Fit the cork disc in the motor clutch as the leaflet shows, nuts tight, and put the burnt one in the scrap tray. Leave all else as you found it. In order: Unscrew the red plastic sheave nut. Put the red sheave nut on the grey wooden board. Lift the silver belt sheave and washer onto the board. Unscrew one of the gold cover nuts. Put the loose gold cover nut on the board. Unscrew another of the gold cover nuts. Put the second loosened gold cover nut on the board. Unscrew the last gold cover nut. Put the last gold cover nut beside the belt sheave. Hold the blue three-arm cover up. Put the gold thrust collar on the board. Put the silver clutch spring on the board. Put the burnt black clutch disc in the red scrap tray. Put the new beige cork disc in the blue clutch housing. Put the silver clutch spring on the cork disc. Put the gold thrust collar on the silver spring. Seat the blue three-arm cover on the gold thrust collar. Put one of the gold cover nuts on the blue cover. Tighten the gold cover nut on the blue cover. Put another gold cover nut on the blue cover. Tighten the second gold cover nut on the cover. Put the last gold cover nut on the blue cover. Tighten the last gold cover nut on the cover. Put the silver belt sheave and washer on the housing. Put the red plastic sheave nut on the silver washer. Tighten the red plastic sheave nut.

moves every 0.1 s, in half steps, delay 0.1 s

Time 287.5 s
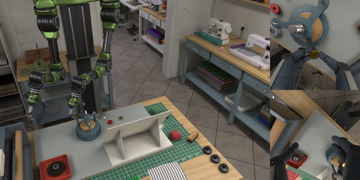C533 R347724526500600501538499592090t500446646i512553646m488553647e355705620 L401741541500600500446500416016t500517645i512485646m488484646e441696637

L500498506500620500500t500490496m500510496
L500498506500632500500
L500498506500634503500
L500498506500636503500
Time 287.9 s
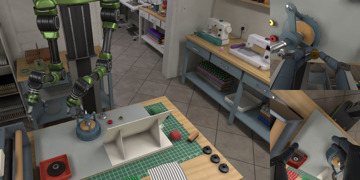C533 R347724526500600501538499592090t500446646i512553646m488553647e355705620 L401741541501600500404501472015t500518645i512486646m488485646e442693631

L500498506501636501500
L500496506501626501500t500492497i500506498m500507498
L501496504501586501500t500497499i500502499m500502499
L501496504501532501500t500501500i500499500m500499500
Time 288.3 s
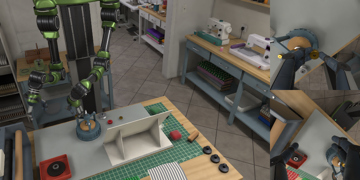C533 R347724526500600501538499592090t500446646i512553646m488553647e355705620 L401741541501600499413501550016t500518645i512485646m488484646e439684618

L503498503500464500500t500503500i500498500m500499500
L503498503500412500500t500504500i500497500m500498500
L501498501500380500500t500504500i500496500m500496500
L500498503499368501500t500504500i500494500m500495500
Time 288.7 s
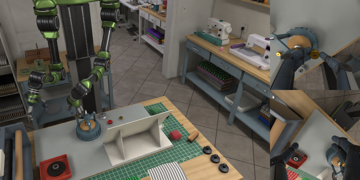C533 R347724526500600501538499592090t500446646i512553646m488553647e355705620 L401741541501600500404501528022t500521645i512482647m488482647e440685619

L499498501499366501500t500502501
L500498500499366501500t500497501i500505500m500505500
L500498500497368500500i500505500m500505500
L500498500497376500500t500495500i500505500m500505500
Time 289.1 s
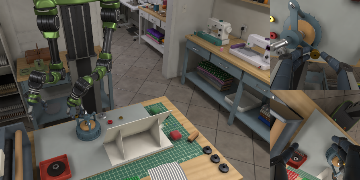C533 R347724526500600501538499592090t500446646i512553646m488553647e355705620 L402741541501600502415501448024t500522646i512481647m488481647e442693631

L500496500496414501500t500494500i500504500m500504500
L500496500496464501500t500496498i500503499m500503499
L500498503497532500500t500493497i500506498m500506498
L500498503499588499500t500490495i500509496m500510496
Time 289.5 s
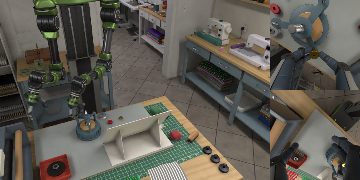C533 R347724526500600501538499592090t500446646i512553646m488553647e355705620 L401741541499600500446500416018t500518645i512484647m488483647e441696636

L500498503499622499500
L500496503500632500500t500489496i500508497
L500496506500634503500
L500496506500636503500
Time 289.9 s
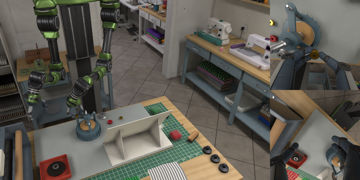C533 R347724526500600501538499592090t500446646i512553646m488553647e355705620 L401741541501600500404501472016t500518644i512485646m488485646e442693631

L501496504501636501500
L501496504501628501500t500492498i500506498m500506498
L501496504501586501500t500497499i500502499m500502499
L501496504501534501500t500501500i500499500m500499500
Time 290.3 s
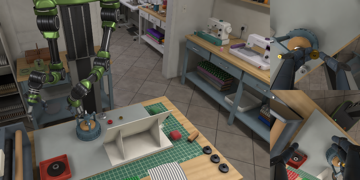C533 R347724526500600501538499592090t500446646i512553646m488553647e355705620 L401741541500600499413501550016t500518645i512485646m488485646e439684618

L501496504501464499500t500502500i500498500m500498500
L501498501501412499500t500503500i500497500m500497500
L501498501500380500500t500504500i500496500m500497500
L501498501499370501500i500497500
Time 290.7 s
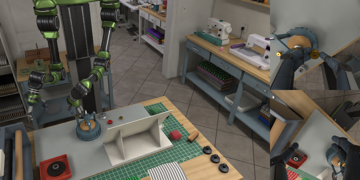C533 R347724526500600501538499592090t500446646i512553646m488553647e355705620 L401741541501600500404501528022t500521645i512482646m488482646e440685619

L500498503499366501500t500501500i500497500m500496500
L500498503499366501500t500497500i500503500m500504500
L500498500497366500500
L500498500496374501500t500496500
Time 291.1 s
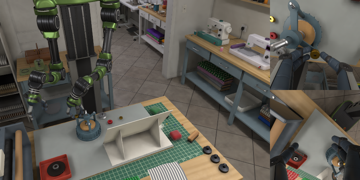C533 R347724526500600501538499592090t500446646i512553646m488553647e355705620 L402741541501600502415501448023t500521645i512481646m488481647e442693631

L500498500496414501500t500496500i500504500m500503500
L500498500496466501500t500501501i500500501m500501500
L500498503499534499500t500497499i500502500m500504499
L501498504499588499500t500493497i500505498m500507497
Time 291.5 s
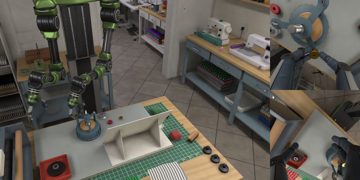C533 R347724526500600501538499592090t500446646i512553646m488553647e355705620 L401741541500600500446500416020t500519646i512483647m488483647e441696636

L500498503500620500500t500491496i500507497m500508497
L500498503499632501500
L500498503500636503500t500490497i500506498m500507498
L501496504500636503500t500491497
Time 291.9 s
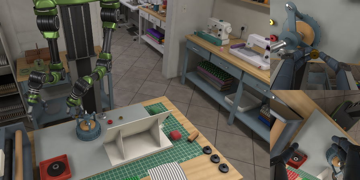C533 R347724526500600501538499592090t500446646i512553646m488553647e355705620 L401741541501600500404501472016t500518644i512485646m488485646e442693631

L501496504501636501500
L501496504501628501500t500493497i500505498m500505498
L501496504501588501500t500498499i500502499m500502499
L500496503501536501500t500501500i500499500m500499500
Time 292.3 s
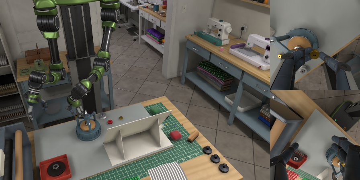C533 R347724526500600501538499592090t500446646i512553646m488553647e355705620 L401741542501600499413501549016t500518644i512484646m488485646e440684618

L500498503501466501500t500502500i500498500m500498500
L501498501500412500500t500503500i500497500m500497500
L501498501500380500500t500503500i500496500m500497500
L501498501500370500500i500497500
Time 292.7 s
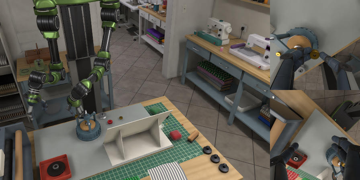C533 R347724526500600501538499592090t500446646i512553646m488553647e355705620 L401741541501600500404501527022t500521644i512482646m488482646e440685619

L500498503499368501500i500497500m500496500
L500498503499368501500t500498501i500503501m500504500
L501498501497368500500t500497501
L500498500497374500500t500497501i500504500
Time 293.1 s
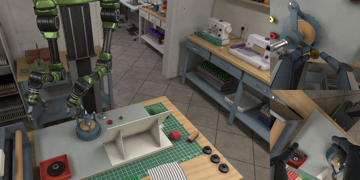C533 R347724526500600501538499592090t500446646i512553646m488553647e355705620 L401741541501600501415501448024t500521645i512480647m488481646e442693631

L500498500496414501500t500495500i500504500m500503500
L500498500496456501500t500498499i500502499m500502499
Lt500495498i500505498m500506498
Lt500493497i500506497m500508497
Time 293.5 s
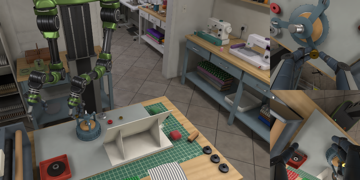C533 R347724526500600501538499592090t500446646i512553646m488553647e355705620 L401741541500600500449500414019t500518645i512483647m488482647e441696637

Li500506498
L500498503500508500500t500491496i500508497m500510496
L501498504501548499500t500487495i500511496m500514495
L501498504501592499500i500512496
